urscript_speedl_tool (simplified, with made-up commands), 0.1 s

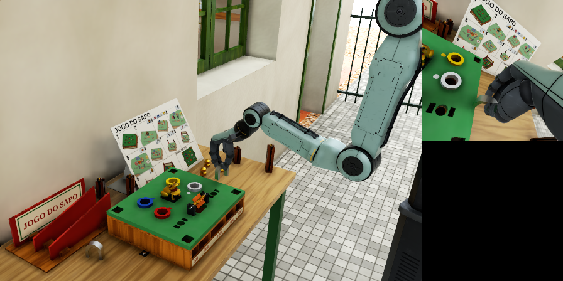R 66 693 1295, -1 100 2, -67 -2 74, 12, tips 20 41 148, 31 72 150, 9 72 150, -14 52 67. Base. Camera 857, 2 42 91, 100 -4 0

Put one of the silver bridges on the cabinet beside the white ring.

speedl(in_tool([0.215, -0.093, -0.006, -0.01, 0.01, -0.77]), a=5)
rq_move(254)
set_thumb([0.000, 0.000, 0.000])
set_index([0.000, 0.000, 0.000])
set_middle([0.000, 0.000, 0.000])
set_ring([0.000, 0.000, 0.000])
set_base([0.000, 0.000, 0.00])
